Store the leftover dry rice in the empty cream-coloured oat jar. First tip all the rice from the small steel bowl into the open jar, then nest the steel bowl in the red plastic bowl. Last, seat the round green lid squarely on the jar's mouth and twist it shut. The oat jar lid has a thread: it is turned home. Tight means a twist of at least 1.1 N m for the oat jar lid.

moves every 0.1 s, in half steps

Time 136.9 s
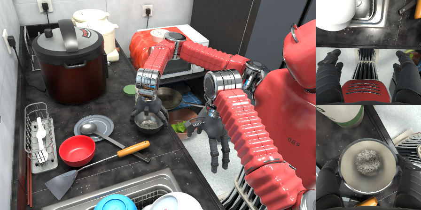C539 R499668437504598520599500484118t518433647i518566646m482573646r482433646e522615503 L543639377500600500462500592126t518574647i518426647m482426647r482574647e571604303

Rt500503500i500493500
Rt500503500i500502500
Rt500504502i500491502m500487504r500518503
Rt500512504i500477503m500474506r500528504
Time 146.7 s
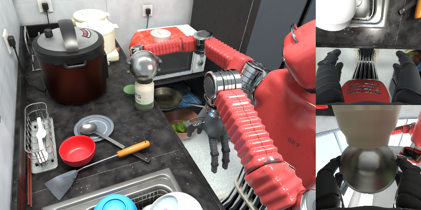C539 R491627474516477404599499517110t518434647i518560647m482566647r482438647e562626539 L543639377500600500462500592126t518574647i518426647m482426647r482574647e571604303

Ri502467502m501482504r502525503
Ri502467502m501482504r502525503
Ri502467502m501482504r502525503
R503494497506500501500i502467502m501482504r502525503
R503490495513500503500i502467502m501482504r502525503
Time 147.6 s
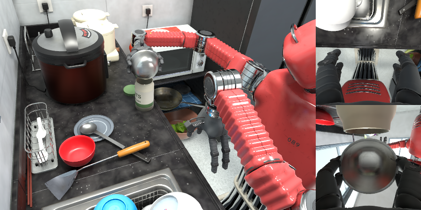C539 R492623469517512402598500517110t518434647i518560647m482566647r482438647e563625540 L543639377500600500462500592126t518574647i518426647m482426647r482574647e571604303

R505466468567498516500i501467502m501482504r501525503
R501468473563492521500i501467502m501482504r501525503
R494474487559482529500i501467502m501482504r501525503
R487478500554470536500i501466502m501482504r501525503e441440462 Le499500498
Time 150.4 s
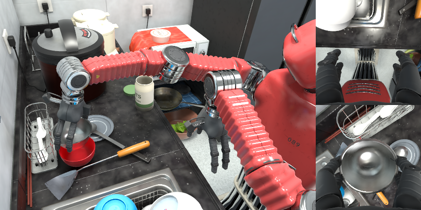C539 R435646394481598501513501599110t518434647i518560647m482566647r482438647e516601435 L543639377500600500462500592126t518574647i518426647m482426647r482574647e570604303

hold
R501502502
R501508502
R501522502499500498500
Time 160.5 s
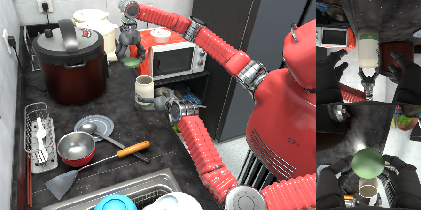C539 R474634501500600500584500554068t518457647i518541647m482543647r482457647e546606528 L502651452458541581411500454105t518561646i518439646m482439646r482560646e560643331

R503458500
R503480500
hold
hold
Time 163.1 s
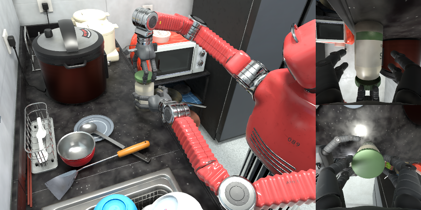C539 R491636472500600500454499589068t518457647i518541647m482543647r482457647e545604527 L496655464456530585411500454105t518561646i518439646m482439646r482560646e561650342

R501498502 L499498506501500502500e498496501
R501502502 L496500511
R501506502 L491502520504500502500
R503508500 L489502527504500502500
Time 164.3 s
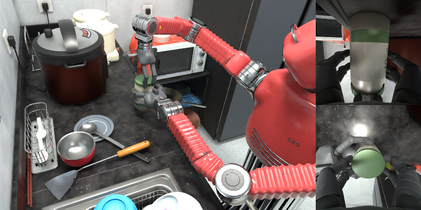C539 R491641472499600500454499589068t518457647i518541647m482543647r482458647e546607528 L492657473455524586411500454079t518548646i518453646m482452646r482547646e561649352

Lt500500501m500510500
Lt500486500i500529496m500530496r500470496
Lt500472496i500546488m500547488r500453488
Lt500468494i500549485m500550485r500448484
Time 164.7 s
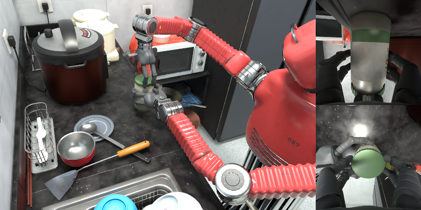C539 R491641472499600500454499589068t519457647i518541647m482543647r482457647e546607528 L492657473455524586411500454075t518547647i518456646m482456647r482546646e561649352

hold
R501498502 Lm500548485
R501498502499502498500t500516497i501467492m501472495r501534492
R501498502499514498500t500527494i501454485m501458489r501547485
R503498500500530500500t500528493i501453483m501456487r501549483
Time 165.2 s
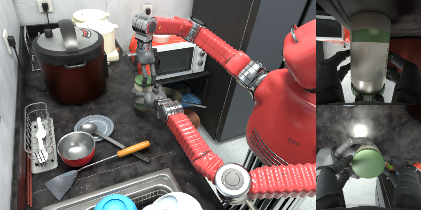C539 R491641472500600500460500592067t519458647i518541646m482542647r482458647e546607528 L492657473455524586411500454075t518547647i518456646m482456646r482546646e560649352

R503500500500556500500i501453483m501456487r501549483
R504500502500580500500m501457487r501549483
R504500502500596500500i501453484m501457487r501549483
R503500500500600500500i501453484m501457487r501549483e504494502
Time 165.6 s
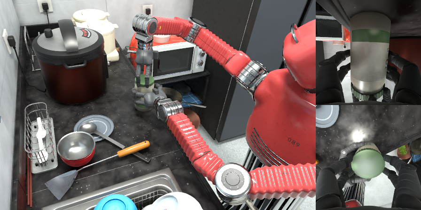C539 R491641472500600501518499598067t519458646i518541646m482542647r482458646e546607528 L492657473455524586411500454075t518547647i518456646m482456646r482546646e560649352

R503500500500604500500
R503500500500606500500
R503500500500604500500
R503500500500602500500
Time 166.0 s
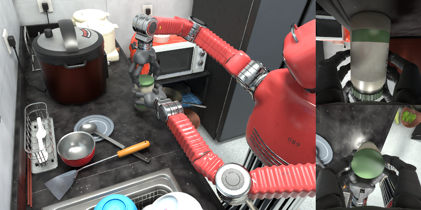C539 R491641472500600500581500558066t519458646i518541646m482542647r482458646e546606528 L492657473455524586411500454075t518547647i518456646m482456646r482546646e560649352

R503500500500604500500i501453483m501457487r501549483e503494500
R503500500499606498500i501453483m501457487r501549483
R503500500499604498500i501453483m501457487r501549483
R503500500502602499500i501453484m501457487r501549483 L501498502
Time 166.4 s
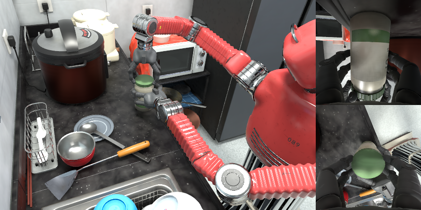C539 R491641472500600500600500495066t519458646i518541646m482542647r482458646e546606529 L492657473455524586411500454075t518547647i518456646m482456646r482546646e560649352

R502500499502598499500i501453483m501457487r501549483
R502500499502590499500i501453483m502457487r501550483e503492500
R502500499499580498500i501453483m502457487r501549483
R502500499499570498500i502453483m502457487r502549483
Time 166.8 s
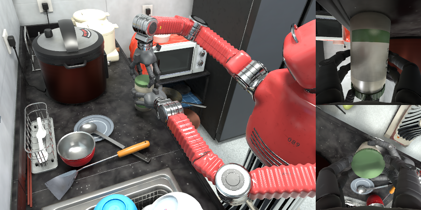C539 R492641472500600500572500430066t519458646i518541646m482542647r482458646e547605528 L492657473456524586411500454075t518547647i518456646m482456646r482546646e560649352

R502500499499566498500t499528494i502453483m502457487r502549483
R500500500500564500500i502453484m502457487r502548484
R500500500500564500500i502453484m502457487r502548484
R498500501500564500500i502453484m502457487r502548484 Li500546487m500546486
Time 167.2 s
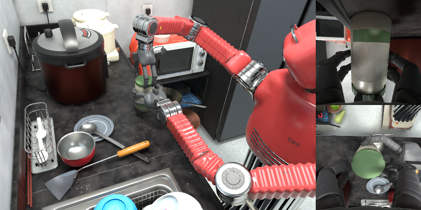C539 R492641472500600500538500408066t518458646i518541646m482542647r482459646e546605528 L492657473458524588410500457075t518548647i518457645m482458646r482547647e560647351

R498500501499552498500i502453484m502457487r502548484
R497498503500540500500i502453484m502456487r502547484 Li500546488m500543487
R497500503500528500500i502453483m502456487r502547484
Ri502453483m502456487r502547484
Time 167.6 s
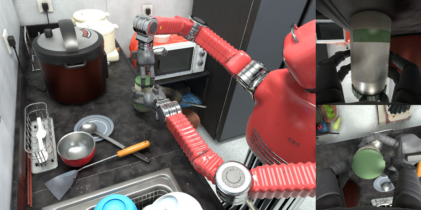C539 R492641471500600500523500403066t518459646i518541646m482542647r482459646e546605528 L492657472458525587410494458076t518548647i518456644m482459645r482547647e559646351

Ri502453483m502456487r502547484
Ri502453483m502456487r502547484
Ri502453484m502456487r502547485
Rt500524495i502457486m502460489r502543487 Lt500472496i500543490m500539490r500453486
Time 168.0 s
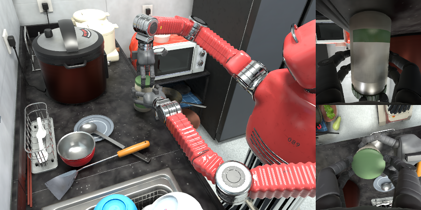C539 R492641471500600499523499403066t518459646i518541646m482542647r482459646e546605528 L492656472458525587410494458076t518548647i518456645m482459645r482547647e559646351

Rt500511499i501479497m501481498r501521497 Lt500487499i500520499m500519498r500477497
Rt500499500i500500501m500500501r500500501 Lt500501500i500500501m500500501r500500501
Ri500501500 Lr500501500
Rt500499500m500499500r500499500 Li500500499m500499500
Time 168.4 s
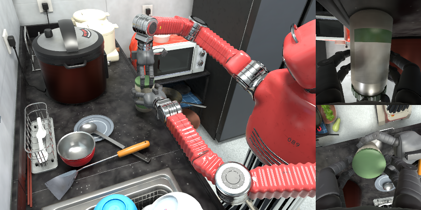C539 R492641472500600499519499402072t518457646i518544647m482546647r482458647e546606528 L492657473458524587410501456080t518551647i518455645m482457646r482549647e560647351

Rt500499500i500499500m500499500r500499500 Lt500499500i500500499r500500499
Rt500498500i500499500m500500499r500498500 Lt500501500i500499500m500499499r500501500
Rt500495500i500504500m500504500r500494500 Lt500504500i500494501m500494500r500506500
Rt500492500i500508500m500508500r500490500 Lt500508500i500488501m500486500r500509500
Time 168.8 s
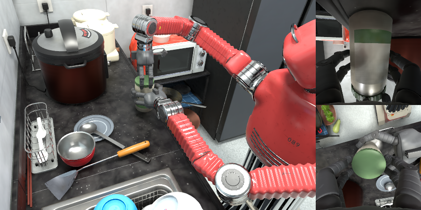C539 R492642472501600500517500401077t518453646i518546647m482548647r482454647e546605528 L492657473455524586411500454087t518553647i518451645m482453646r482552647e560649352

Rt500490500i500513500m500510500r500489500 Lt500510499i500487501m500484500r500511499
Rt500491501i500511500m500509500r500491500 Lt500506500i500492501m500490501r500507500
Rt500494501i500506500m500505500 Lt500501500m500496500r500503500
Rt500498500i500501500
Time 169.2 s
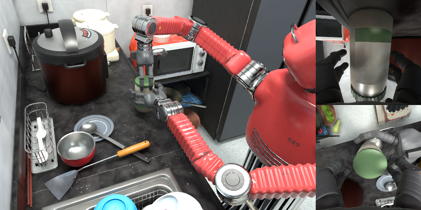C539 R491642472501600500516500401099t518443647i518558647m482557647r482443647e546605528 L492657473455524586411500454104t518560647i518440647m482440646r482560647e561649352

Lr500499500
hold
R501492502 L503496495
R501486502 L507496489
R503476503498500501500 L512494480
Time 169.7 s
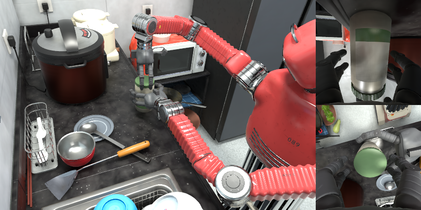C539 R491640472500600500516500401099t518443647i518558647m482557647r482443647e546605528 L492657471455524586411500454103t518560647i518440647m482440646r482560647e561650351

R502466509497500503500 L518494468e503510462
R503454523493500503500 L525490454497500500500e503508446
R503446536489500506500 L532484444496500498500e504506438
R505444550483500508500 L535476438492500496500e504494432
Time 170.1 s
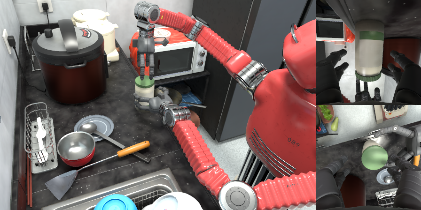C539 R491631477497600493517494402099t518443647i518558647m482557647r482443647e549606530 L498654461455526585412500453103t518560647i518440647m482440646r482560647e561652340

R504444559480500511500 L535472436487500493500e502478432
R503450562480500511500 L535470436485500491500e500466436
R503458552483500508500 L532472444485502491500
R502468537488500507500 L523476456488502494500
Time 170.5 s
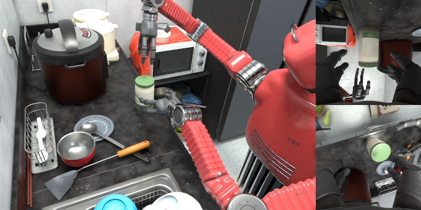C539 R492621489490597479518481403099t518443647i518558647m482557647r482443647e554611535 L505649448457537582412500453103t518560647i518440647m482440646r482560647e562646327

R503478526492500506500 L517484471492500496500
R501488514497500503500 L510490487496500498500
hold
hold
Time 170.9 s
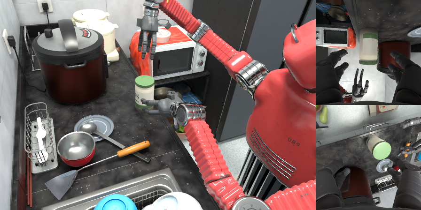C539 R492619491489597477518479404099t518443647i518558647m482557647r482443647e555612536 L506648445457540581412500453103t518560647i518440647m482440646r482560647e562644324

hold
hold
hold
hold
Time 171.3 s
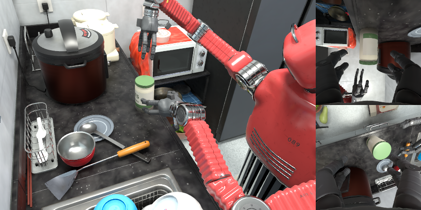C539 R492619491489597477518479404099t518443647i518558647m482557647r482443647e555612536 L506648445457540581412500453103t518560647i518440647m482440646r482560647e562643324

hold
hold
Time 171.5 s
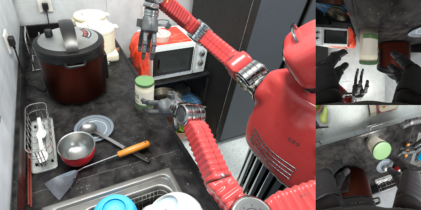C539 R492619491489597477518479404099t518443647i518558647m482557647r482443647e555612536 L506648445457540581412500453103t518560647i518440647m482440646r482560647e562643324

R503496500
done
